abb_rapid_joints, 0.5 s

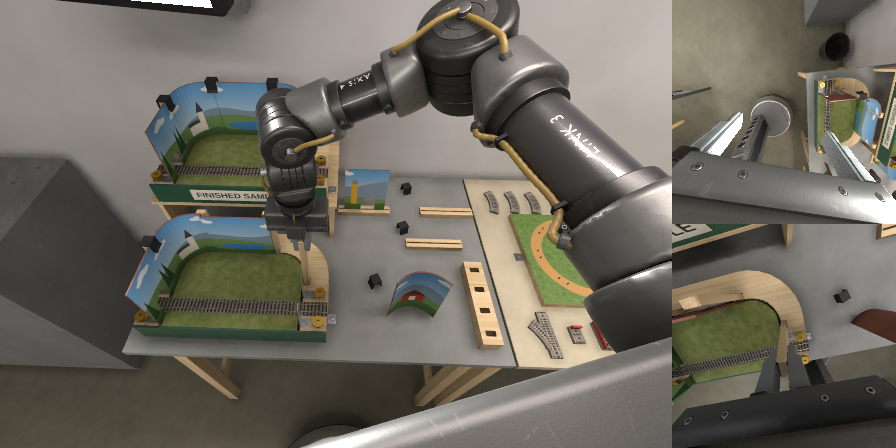R joints 97 3 -116 91 -65 7 14, 506 -42 218, 0 0 -100, -27 -96 0, 11. L joints 164 59 -134 135 -84 39 -150, 331 401 498, 0 -1 -100, 82 -57 0, 110. Torso joints 929. Base. Head -14 52. Camera 123 -18 768, 60 -15 -79, -24 -97 0
T_ROB_R: MoveAbsJ [97.2,2.8,-115.5,91.1,-64.6,6.7,14.1], vmax, fine, tool0;
T_ROB_R: g_MoveTo 11.3;
T_ROB_L: MoveAbsJ [163.6,58.8,-134.0,135.3,-84.0,39.1,-150.4], vmax, fine, tool0;
T_ROB_L: g_MoveTo 110.0;
Set_torso [929.0];
Set_base [0.0,0.0,0.0];
Set_head [-14.0,52.0];

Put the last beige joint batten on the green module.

T_ROB_R: MoveAbsJ [95.8,2.4,-116.2,89.9,-64.0,5.8,13.5], vmax, fine, tool0;
T_ROB_R: g_MoveTo 0.0;
